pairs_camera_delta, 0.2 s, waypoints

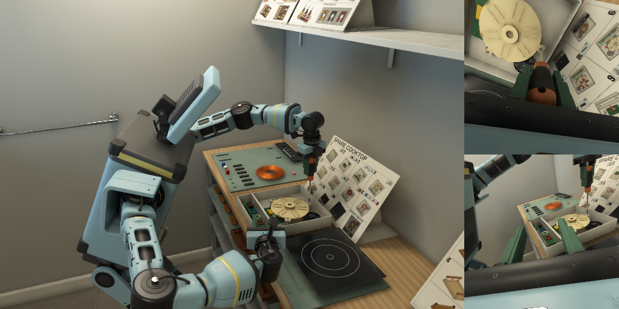R 103 205 1103, 4 -41 91, 100 -3 -6, 50. L 318 65 1413, 5 91 42, 86 -25 44, 33. Base. Camera 855, -4 -91 -42

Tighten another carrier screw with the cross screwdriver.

R: position x=+0 y=+0 z=+0 | L: position x=+0 y=+0 z=+0 rotation rx=+0.0 ry=+0.1 rz=+0.1 grip=-32 | base forward=+0 left=+0 turn_left=+0.0
